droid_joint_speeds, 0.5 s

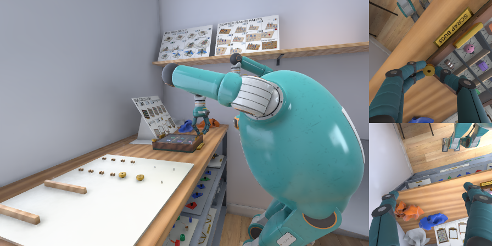R joints 143 116 -83 129 124 -110 -42, 291 -359 245, 0 0 -100, 0 100 0, 126, tips 0 -75 146, 12 74 147, -12 74 147. L joints 128 26 -90 92 -73 76 144, 410 -99 63, -1 -1 -100, 60 80 -1, 16, tips 0 16 145, 12 -16 146, -12 -18 146. Torso joints 414. Base. Camera -43 822 299, 51 -84 -17, -86 -52 -3

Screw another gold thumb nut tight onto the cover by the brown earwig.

[0.00, 0.00, 0.00, 0.00, 0.00, 0.00, 0.00, 0.00, 0.000, 0.000, 0.000, 0.000, 0.000, 0.000, 0.000, 0.000, 0.000, -0.13, -0.03, 0.17, -0.03, -0.13, 0.16, -1.95, 0.99, 0.000, 0.000, 0.000, 0.000, 0.000, 0.000, 0.000, 0.000, 0.000, 0.000, 0.000, 0.000, 0.000]
